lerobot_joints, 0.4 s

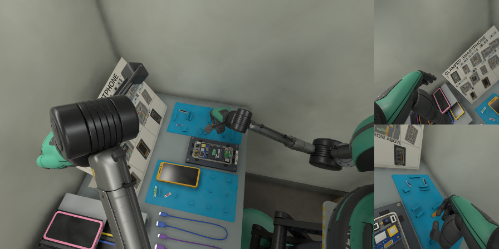R joints 1 20 0 119 -12 -92 53, 436 -349 890, 4 -2 -100, 64 -77 4, 4, tips 18 33 106, 18 61 108, 6 43 74, -10 40 66, -21 39 60. L joints 90 9 -46 70 39 -103 39, 603 40 1253, 0 0 -100, -100 0 0, 96, tips 15 12 123, 21 -106 124, 4 -106 125, -13 -107 122, -28 -104 102. Torso joints 323. Base. Camera 377 127 1617, 20 -51 -84, -94 -35 -1
{"right_j1.pos": 0.7, "right_j2.pos": 19.9, "right_j3.pos": -0.5, "right_j4.pos": 118.6, "right_j5.pos": -11.6, "right_j6.pos": -91.8, "right_j7.pos": 53.3, "right_grip.pos": 4, "right_thumb_x.pos": 17.6, "right_thumb_y.pos": 32.9, "right_thumb_z.pos": 106.3, "right_index_x.pos": 18.2, "right_index_y.pos": 61.0, "right_index_z.pos": 107.7, "right_middle_x.pos": 6.4, "right_middle_y.pos": 43.5, "right_middle_z.pos": 74.4, "right_ring_x.pos": -9.6, "right_ring_y.pos": 40.1, "right_ring_z.pos": 66.2, "right_little_x.pos": -21.2, "right_little_y.pos": 39.3, "right_little_z.pos": 59.6, "left_j1.pos": 89.8, "left_j2.pos": 8.7, "left_j3.pos": -45.6, "left_j4.pos": 70.1, "left_j5.pos": 39.1, "left_j6.pos": -102.8, "left_j7.pos": 38.9, "left_grip.pos": 100, "left_thumb_x.pos": 15.1, "left_thumb_y.pos": 12.0, "left_thumb_z.pos": 123.1, "left_index_x.pos": 21.1, "left_index_y.pos": -105.7, "left_index_z.pos": 124.2, "left_middle_x.pos": 4.0, "left_middle_y.pos": -106.2, "left_middle_z.pos": 125.3, "left_ring_x.pos": -12.5, "left_ring_y.pos": -106.9, "left_ring_z.pos": 121.5, "left_little_x.pos": -28.1, "left_little_y.pos": -104.4, "left_little_z.pos": 102.2, "t1.pos": 323.5, "forward.pos": 0.0, "left.pos": 0.0, "turn_left.pos": 0.0}

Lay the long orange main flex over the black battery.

{"right_j1.pos": 10.4, "right_j2.pos": 16.0, "right_j3.pos": 1.9, "right_j4.pos": 106.8, "right_j5.pos": -20.5, "right_j6.pos": -101.5, "right_j7.pos": 66.1, "right_grip.pos": 5, "right_thumb_x.pos": 17.7, "right_thumb_y.pos": 33.2, "right_thumb_z.pos": 106.4, "right_index_x.pos": 18.3, "right_index_y.pos": 60.7, "right_index_z.pos": 107.6, "right_middle_x.pos": 6.3, "right_middle_y.pos": 43.5, "right_middle_z.pos": 74.0, "right_ring_x.pos": -10.4, "right_ring_y.pos": 40.0, "right_ring_z.pos": 66.2, "right_little_x.pos": -20.8, "right_little_y.pos": 39.2, "right_little_z.pos": 58.8, "left_j1.pos": 89.9, "left_j2.pos": 8.7, "left_j3.pos": -45.6, "left_j4.pos": 70.0, "left_j5.pos": 39.2, "left_j6.pos": -102.9, "left_j7.pos": 38.9, "left_grip.pos": 100, "left_thumb_x.pos": 15.1, "left_thumb_y.pos": 12.0, "left_thumb_z.pos": 123.1, "left_index_x.pos": 21.1, "left_index_y.pos": -105.7, "left_index_z.pos": 124.2, "left_middle_x.pos": 4.0, "left_middle_y.pos": -106.2, "left_middle_z.pos": 125.3, "left_ring_x.pos": -12.5, "left_ring_y.pos": -106.9, "left_ring_z.pos": 121.5, "left_little_x.pos": -28.1, "left_little_y.pos": -104.4, "left_little_z.pos": 102.2, "t1.pos": 322.8, "forward.pos": 0.1, "left.pos": 0.1, "turn_left.pos": 0.0}
